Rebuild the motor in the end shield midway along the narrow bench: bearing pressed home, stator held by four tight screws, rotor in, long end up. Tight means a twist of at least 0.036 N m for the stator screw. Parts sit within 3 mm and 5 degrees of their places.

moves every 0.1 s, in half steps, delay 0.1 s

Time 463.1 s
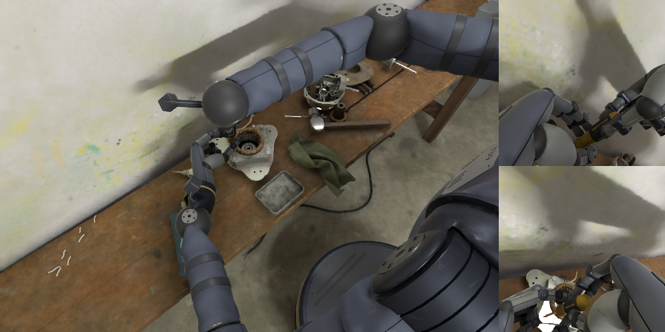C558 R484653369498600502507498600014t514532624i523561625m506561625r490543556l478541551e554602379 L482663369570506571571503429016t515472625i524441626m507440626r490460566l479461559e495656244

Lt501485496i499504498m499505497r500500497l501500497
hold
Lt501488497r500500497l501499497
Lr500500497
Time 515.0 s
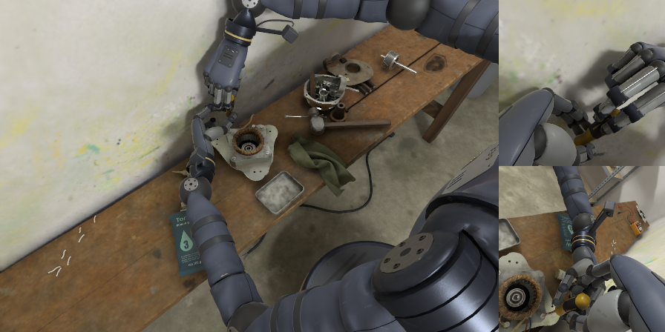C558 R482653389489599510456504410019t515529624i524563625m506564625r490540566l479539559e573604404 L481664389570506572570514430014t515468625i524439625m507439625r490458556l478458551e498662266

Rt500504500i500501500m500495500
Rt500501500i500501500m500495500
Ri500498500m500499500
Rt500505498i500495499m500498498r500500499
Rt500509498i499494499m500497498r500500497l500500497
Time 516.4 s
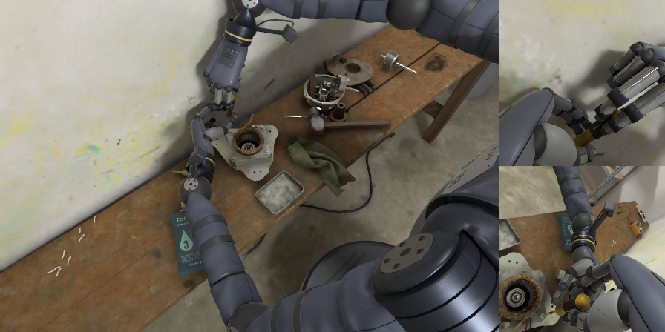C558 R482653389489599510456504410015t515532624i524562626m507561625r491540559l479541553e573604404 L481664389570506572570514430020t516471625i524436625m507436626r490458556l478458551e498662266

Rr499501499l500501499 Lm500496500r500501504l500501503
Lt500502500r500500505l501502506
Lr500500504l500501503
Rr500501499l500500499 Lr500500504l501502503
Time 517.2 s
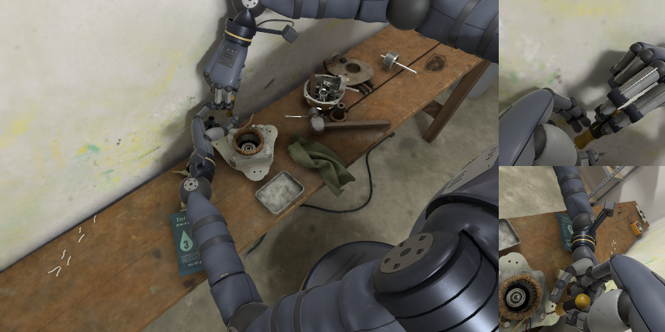C558 R482653389489599510456504410015t515532624i524562626m507561625r490542557l478541551e573604405 L481664389570506572570514430029t515475625i524432625m507431626r490458564l478461558e498662266

R504500500495538504500 Lr500501501
R503502503492570508500e560492548 Lr500501501
R505502502491582508500i499495498m499496499r500501499
R504502500492576508500t501509497i499494498
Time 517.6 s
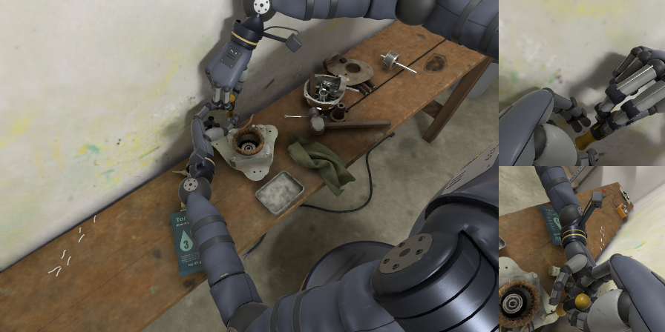C558 R483653389489599510429499430015t515532624i524562626m506561625r490542557l478541551e583603412 L481664389570506572570514430029t515475625i524432625m507431626r490459566l478461559e498662266

R504502498492572508500t501510497m500495498
R501502497491570508500t501511496e521498513
R503502497490572507500t501511497e512538503
R502502499490574507500e502552495
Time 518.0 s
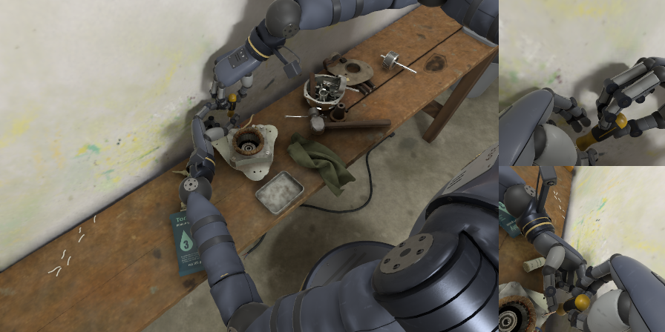C558 R484653389489599510403492476014t515532624i524561625m506560625r490542556l478541551e588603416 L481664389570506572570514430029t515475625i524432625m507431626r490460566l478461559e498662266

R499502498491582508500
R498502496491592508500 L500500500
R498502496491600508500
R497502497491604508500
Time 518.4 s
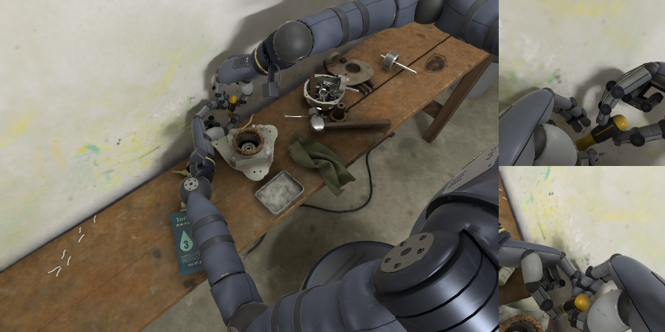C558 R484653388489599509409486538014t515532624i524561625m507560625r490542556l478541551e583610411 L481663389570506572570514430029t515475625i524432625m507431626r490460566l478461559e498662266

R495502498489608509500e428516437
R497502497489610509500e421506427
R498502496488610507500e419478424
R497502497488610507500e419456417
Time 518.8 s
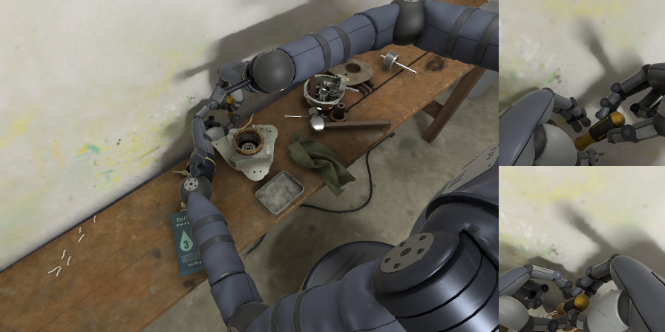C558 R483653388488599509464487592014t515532624i524561625m507560625r490542556l478541551e567611397 L481664389570506572570514430029t515475625i524432625m507431626r490460566l478461559e498662266

R498502501490608507500e428454413
R500500500490602507500e435462408
R500500500490588507500e451466416
R502500504493552505500
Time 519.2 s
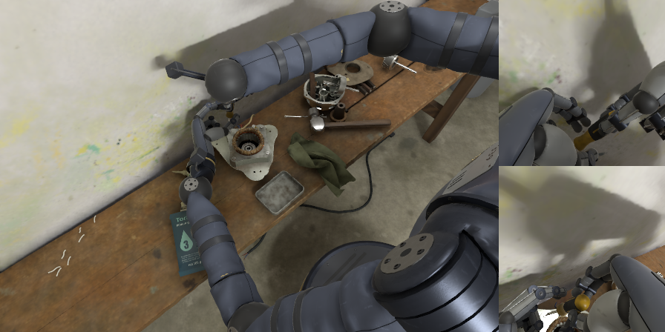C558 R482653388489599510538495592014t515531624i524561625m507560625r490542556l478541551e554602379 L481663389570506572570514430029t515475625i524432625m507431626r490460566l478461559e498662266

R503500507
hold
hold
hold
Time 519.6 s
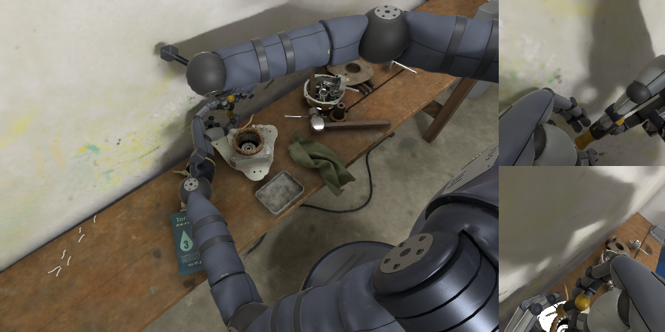C558 R483653389489599510552498586014t515532624i524561625m507560625r490542556l478541551e553602378 L481664389570506572570514430029t515475625i524432625m507431626r490460566l478461559e498662266

hold
hold
Lt500493500i500505500m500506500
hold
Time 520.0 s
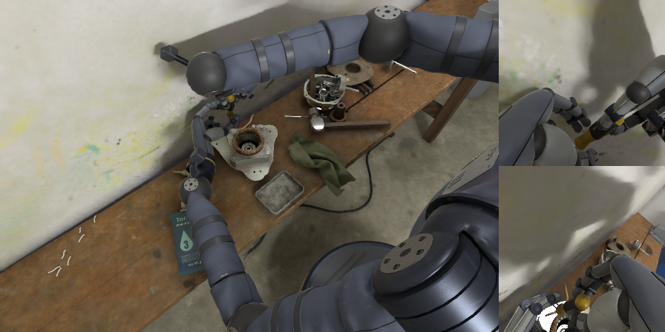C558 R483653389489599510551498586014t515532624i524561625m507560625r490542556l478541551e553602378 L481663389570506572570514430028t515475625i524432625m507431626r490460566l478461559e498662266

Lt499493500i500505500m500506500
Lt499494499i500505500m500506499
Lt500499499i500505500m500506499
Li500505500m499501499
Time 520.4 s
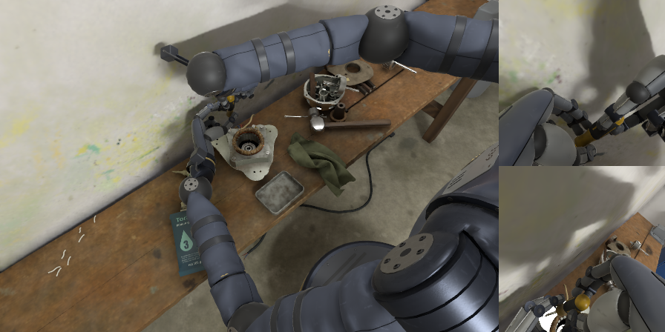C558 R483653389489599510551498586014t515532624i524561625m507560625r490542556l478541551e553602378 L481663389570506572570514430016t515469625i524438626m507438626r490460566l478461559e498662266

Lt500495499i499501500m499502499
Lt501489498i499502499m499503499r500500498l501499499
Lt501485496i499504498m500506498r500500497l501499497
Li499505498
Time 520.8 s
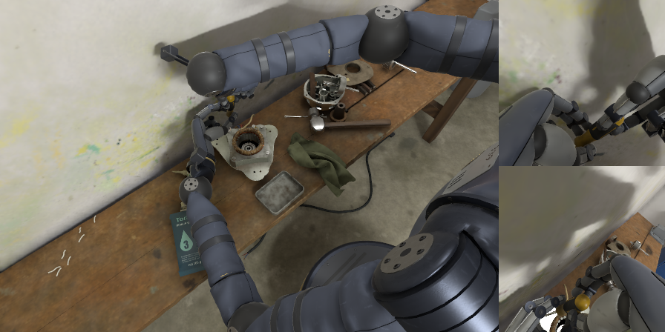C558 R483653389489599510551498586014t515532624i524561625m507560625r490542556l478541551e553602378 L481663389570506571570514430014t515468625i524439626m506438626r490459564l479460558e498662266

Li499506498m500507497r500500497
Lr500500497l500500498
Ll500500498
Lr500500497l500499498
hold
Rt501508498i500496499m500498499 Lt500487496r500499497l500499498
Rt500502500i500499500m500499500
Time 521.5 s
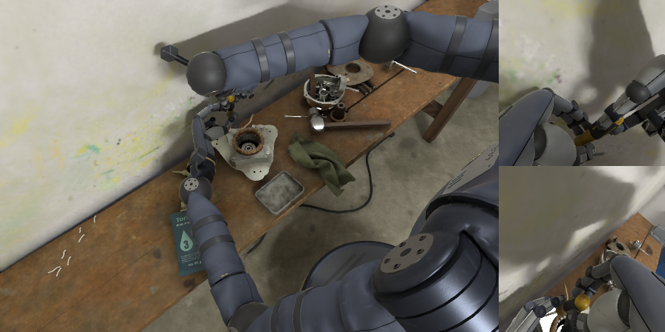C558 R483653389489599510551498586014t515531624i524561625m507560625r490542556l478541551e553602377 L481663389570506572570514430014t515468624i524439625m507439626r490459558l478459553e498662266

Rt500499500i500501500m500501500
Rt500498500i499502500m500502500 Lr499499498l500499498
Rt500497500i500504500m500504500
Rt500496500i500505500m500506500r500500501
Rt500493500i500507500m500508500r500498503l501498503
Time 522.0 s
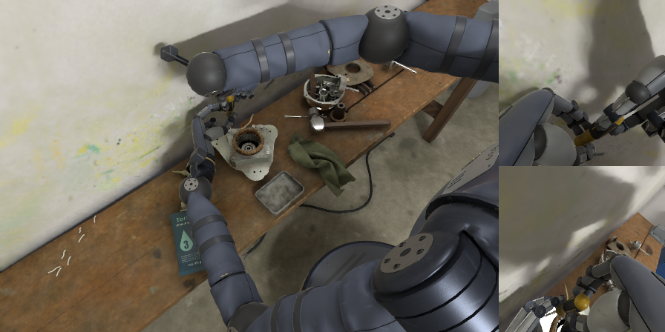C558 R483653389489599509551498586022t515528624i524566626m507564625r490542556l478541551e553602378 L481663389570506572570514430014t515468624i524439625m507439625r490458556l478458551e498662266

Rt500495500r500498506l501498505
Rr500499504l500499504
Rr500500503l500500502
Rr500500502l500500502
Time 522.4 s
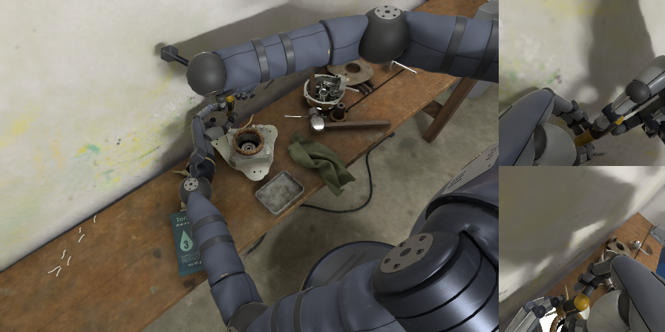C558 R483653389489599510551498586033t515523624i524571626m507570625r490541562l478539556e553602378 L481663389570506572570514430014t515468624i524439625m507439626r490458556l478458551e498662266

R500498500
R502496499502492499500r500500502
R502498499505456496500r500500502l500500502
R499500498509420492500r500500502
R502500499511402491500r500500502
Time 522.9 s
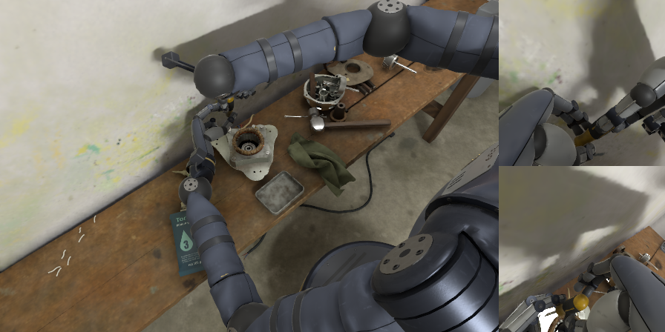C558 R483653388489599510523493597033t515523624i524571626m507570625r490540565l478539558e558601386 L481663389570506572570514430014t515468624i524439625m507439626r490458556l478458551e498662266

R503500497511396489500l501500501e560492585
R506500498511394489500e568512582
R504502498511392489500
R503500503511392491500
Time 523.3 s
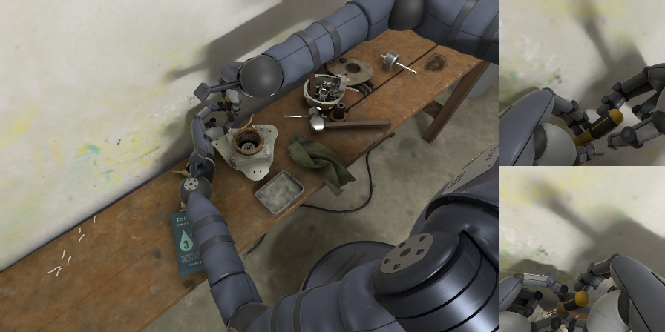C558 R483653388490599510447486584033t515523624i524571626m507570625r490541566l479539559e571601403 L481663389570506572570514430014t515468624i524439625m507439626r490458556l478458551e498662266

R503500503511394491500e572482561
R503498503509398492500
R502500504509402490500
R500500504508414492500
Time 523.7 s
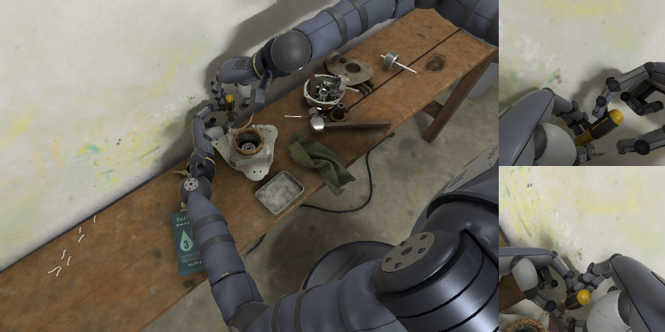C558 R484653388490599511403488522033t515523624i524571626m507571625r490541566l479539559e585598414 L481663389570506572570514430014t515468624i524439625m507439625r490458556l478458551e498662266

R498498505506426493500
R498498505506434493500
R498498505507436495500
R497498503505436496500m500500501
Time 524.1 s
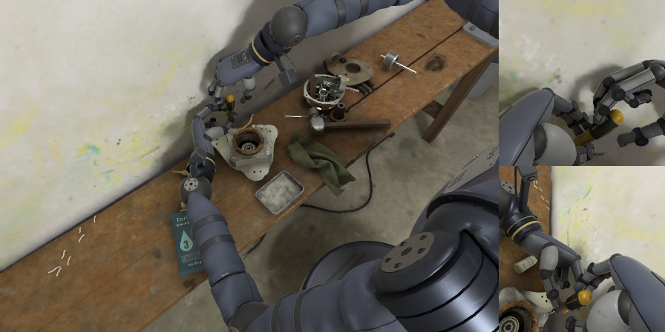C558 R484653389490599511405493471033t515523624i524571626m507571625r490541566l479539559e587596415 L481663389570506572570514430014t515468624i524439625m507439625r490458556l478458551e498662266

R497500503506434493500
R498500501508432492500 Lt499488496r500499500
R498498501508422492500e455540467
R496500502509412492500
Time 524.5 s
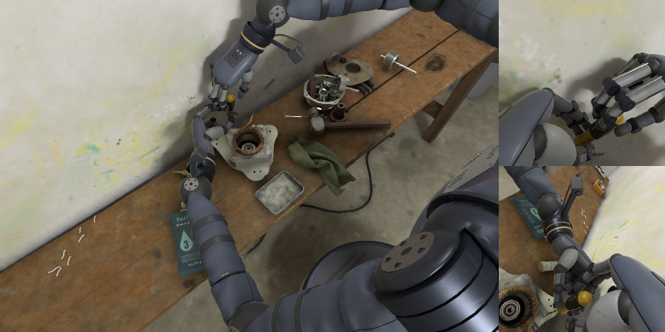C558 R484653390489599510431500427033t515523624i524571626m507571626r490541566l479539559e581603411 L481663389570506572570514430014t515468624i524439625m507439625r490458556l478458551e498662266

R497502497507434495500
R495500493504470498500
R498500496
hold
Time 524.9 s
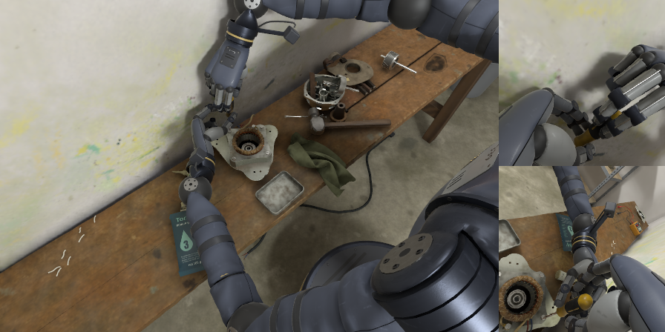C558 R483653389489599510456504410033t515523624i524571626m507571626r490541566l479539559e574604405 L481663389570506572570514430014t515468624i524439625m507439625r490457556l478458551e498662266

hold
hold
R497498499t500502500i500498500m500498500
R496496500t500504499m500497499
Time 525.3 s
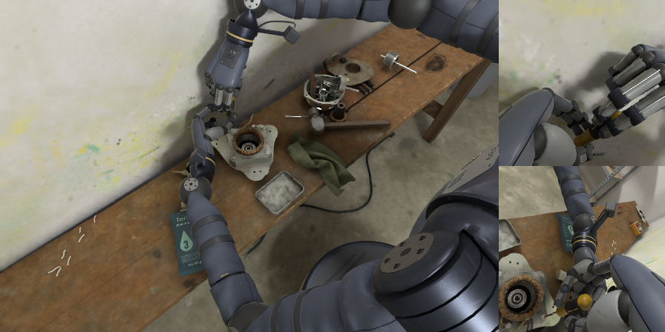C558 R483653389489599510456504410032t515523624i524571626m507570626r490541566l479539559e574604405 L481663389570506572570514430014t515468624i524439625m507439625r490457556l478458551e498662266

Rt500508498i500496499m500495498r500500498l500500498
R498500501t500502500i500499500m500498500r500499500l500500501
Rt500504500i500497500m500498500r500500499l500500499
Rt500496501i500501500m500502501r500500501l500500501
Rt500501501i500496500m500496500
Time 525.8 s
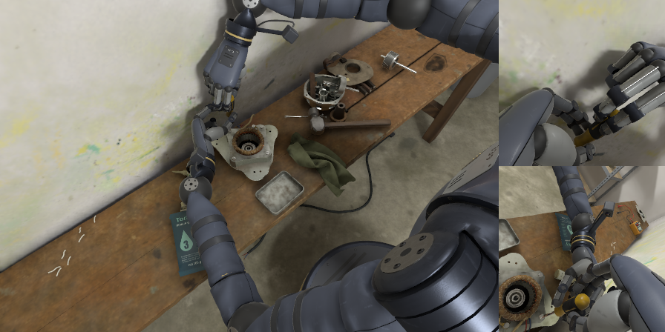C558 R482653389489599510456504410023t515528624i524567625m507567625r490540565l479539559e573604405 L481663389570506572570514430014t515468624i524439625m507439625r490457556l478458551e498662266

Rt500503500i500495500m500495500
Rt500504500i500496500
Rt500505500i500495500m500495500
Ri500495500m500495500
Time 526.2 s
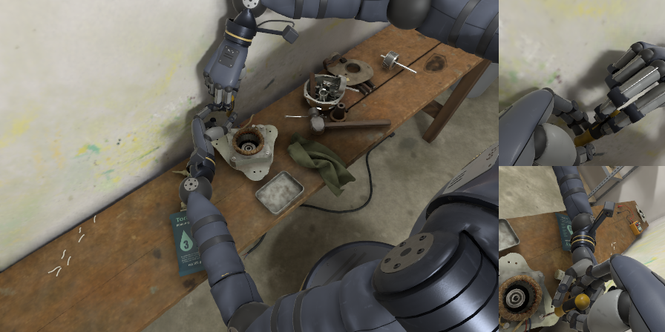C558 R482653389489599510456504410017t515530624i524563625m507562625r490540566l479539559e573604405 L481663389570506572570514430014t515468624i524439625m507439625r490457556l478458551e498662266

Rt499500500i500499500m500499500
Rt500504499i499499499m500499499
Rt501509497i499497498m499497498r500500497l500500498
Rt501512496i499495498m499495497l501500497
Rt501510497
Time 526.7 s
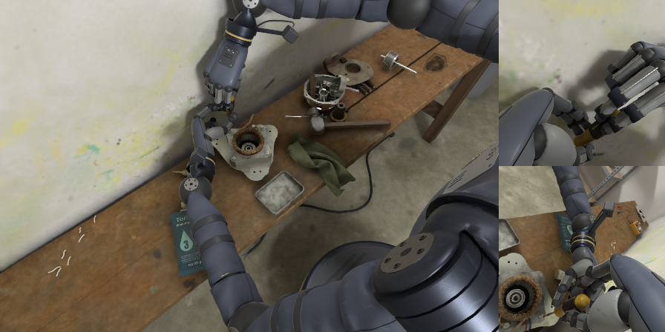C558 R482653389489599510456504410015t515532624i523562625m506561625r490540564l479539558e573604405 L481663389570506572570514430014t515468624i524439625m507439625r490457556l478458551e498662266

Rt501510497i499494498m500494498r500500497l501501497
hold
Rr500500497l500500498
Rt500510497m500495498r500500497l500500498 Lt500491498i499505499m500505498
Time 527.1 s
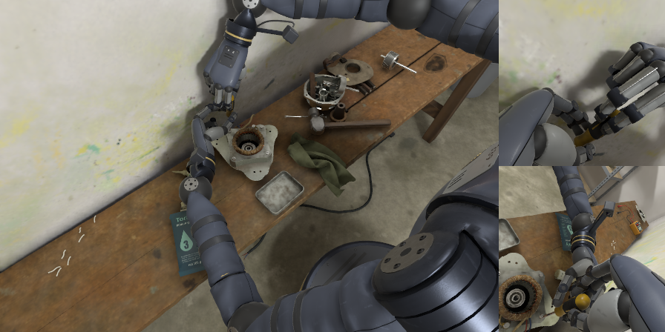C558 R482653389489599510456504410014t515532624i523562625m506560625r491540561l479540555e573604405 L481663389570506572570514430014t515468624i524439625m507439625r490457556l478458551e498662266

Lt500497499i500502499m500502499
Rr499501497l500501498 Lt500501500i500499500m500499500
Lt500502500i500498500m500498500
Lt500503500i500496500m500497500
Rr500501499l500501499 Lt500504500i500496500m500496500
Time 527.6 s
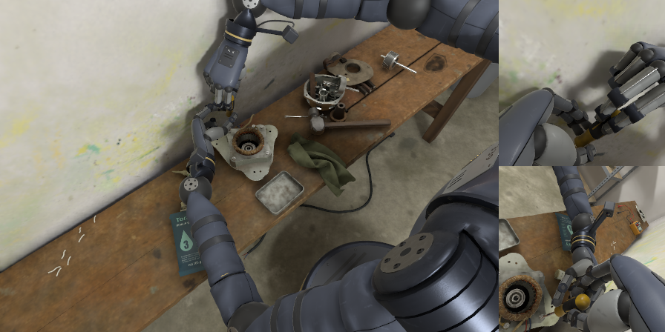C558 R482653389489599510456504410014t515532624i523562625m506560625r490541557l479541552e573604405 L481664389570506572570514430018t515470625i524437626m507437626r490457556l478458551e498662266

Lt500505500i500494500m500494500r500500503l501502502
Lr500501504l500501503
Ri500495499r500502499l500500499 Lr500502507l501502506
Lr500501504l500501504
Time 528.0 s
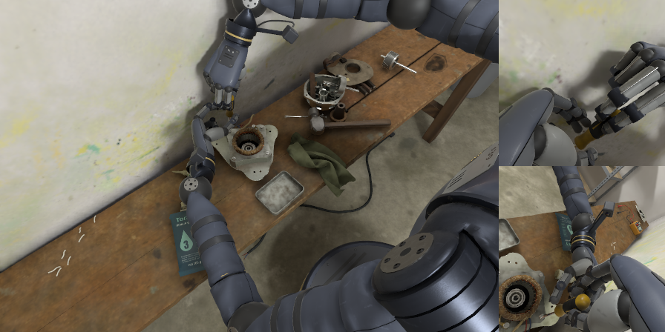C558 R482653389489599510456504410014t515532624i523562625m506560625r490542556l478542551e573604405 L481664389570506572570514430029t515475624i524431625m507431626r490458559l478459553e498662266

Lm499500500r500499503
Lr500500502l500500502
Lr500500502
R502500499
R506500498498506501500 Lr500500501l501500501
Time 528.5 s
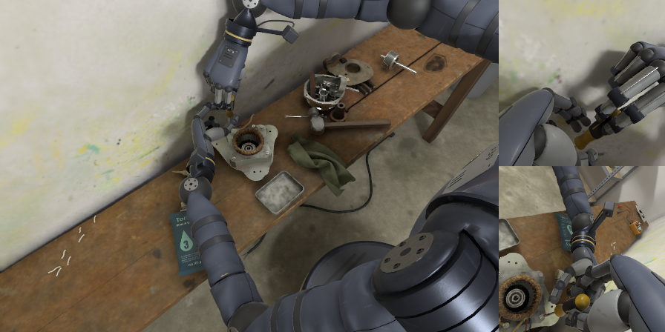C558 R482653389489599510456504410014t515532624i524561625m506560625r490543556l478542551e573604405 L481664389570506572570514430029t515475624i524431625m506431626r490459564l478460558e498662266

R504500500495538504500 Lr500501501
R503500503492572506500e559492547 Ll500500501
R505502502491584508500 Lr500501501
R504502500492578508500
